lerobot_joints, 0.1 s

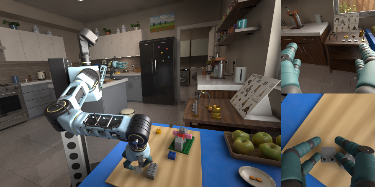R joints -43 60 49 82 93 -102 -26, 255 -556 58, 1 47 -88, 100 -3 0, 25, tips 19 -21 131, 19 20 131, -19 23 132, -19 -22 132. L joints -7 44 71 128 100 -83 68, 376 421 424, 91 -38 -19, -40 -90 -14, 112, tips 19 66 131, 19 -66 131, -19 -66 131, -19 66 131. Torso joints 635. Base. Camera 180 -997 439, 23 95 -23, 97 -25 -6
{"right_j1.pos": -42.9, "right_j2.pos": 59.7, "right_j3.pos": 49.3, "right_j4.pos": 81.7, "right_j5.pos": 93.1, "right_j6.pos": -101.9, "right_j7.pos": -26.4, "right_grip.pos": 22, "right_thumb_x.pos": 18.6, "right_thumb_y.pos": -20.8, "right_thumb_z.pos": 131.1, "right_index_x.pos": 18.6, "right_index_y.pos": 20.1, "right_index_z.pos": 131.1, "right_middle_x.pos": -18.6, "right_middle_y.pos": 22.6, "right_middle_z.pos": 131.6, "right_ring_x.pos": -18.6, "right_ring_y.pos": -22.3, "right_ring_z.pos": 131.8, "left_j1.pos": -7.5, "left_j2.pos": 43.8, "left_j3.pos": 71.1, "left_j4.pos": 128.4, "left_j5.pos": 99.7, "left_j6.pos": -82.6, "left_j7.pos": 67.9, "left_grip.pos": 100, "left_thumb_x.pos": 18.6, "left_thumb_y.pos": 66.1, "left_thumb_z.pos": 131.0, "left_index_x.pos": 18.6, "left_index_y.pos": -66.2, "left_index_z.pos": 131.0, "left_middle_x.pos": -18.6, "left_middle_y.pos": -66.2, "left_middle_z.pos": 131.0, "left_ring_x.pos": -18.6, "left_ring_y.pos": 66.2, "left_ring_z.pos": 131.0, "t1.pos": 634.5, "forward.pos": 0.0, "left.pos": 0.0, "turn_left.pos": 0.0}

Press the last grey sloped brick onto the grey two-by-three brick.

{"right_j1.pos": -40.3, "right_j2.pos": 62.3, "right_j3.pos": 50.5, "right_j4.pos": 85.8, "right_j5.pos": 95.9, "right_j6.pos": -102.4, "right_j7.pos": -13.7, "right_grip.pos": 19, "right_thumb_x.pos": 18.6, "right_thumb_y.pos": -17.8, "right_thumb_z.pos": 130.6, "right_index_x.pos": 18.6, "right_index_y.pos": 16.1, "right_index_z.pos": 130.1, "right_middle_x.pos": -18.6, "right_middle_y.pos": 16.1, "right_middle_z.pos": 129.6, "right_ring_x.pos": -18.6, "right_ring_y.pos": -14.8, "right_ring_z.pos": 129.8, "left_j1.pos": -7.5, "left_j2.pos": 43.8, "left_j3.pos": 71.0, "left_j4.pos": 128.4, "left_j5.pos": 99.7, "left_j6.pos": -82.6, "left_j7.pos": 67.9, "left_grip.pos": 100, "left_thumb_x.pos": 18.6, "left_thumb_y.pos": 66.1, "left_thumb_z.pos": 131.0, "left_index_x.pos": 18.6, "left_index_y.pos": -66.2, "left_index_z.pos": 131.0, "left_middle_x.pos": -18.6, "left_middle_y.pos": -66.2, "left_middle_z.pos": 131.0, "left_ring_x.pos": -18.6, "left_ring_y.pos": 66.2, "left_ring_z.pos": 131.0, "t1.pos": 634.5, "forward.pos": 0.0, "left.pos": 0.0, "turn_left.pos": 0.0}
